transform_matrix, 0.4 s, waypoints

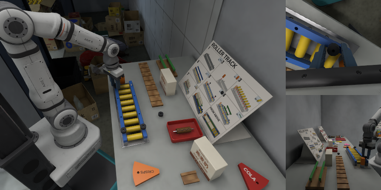R 361 -57 66, 1 0 -100, 16 99 0, 33. Base. Camera -152 -588 683, 60 41 -69, 56 -83 -1
matrix: -0.987 0.158 0.012 0.361 0.158 0.987 0.000 -0.057 -0.012 0.002 -1.000 0.066; gripper: 0.033
base: 0.000 0.000 0.000

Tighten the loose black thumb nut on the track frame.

matrix: -0.772 -0.635 0.010 0.361 -0.635 0.772 -0.004 -0.057 -0.005 -0.010 -1.000 0.067
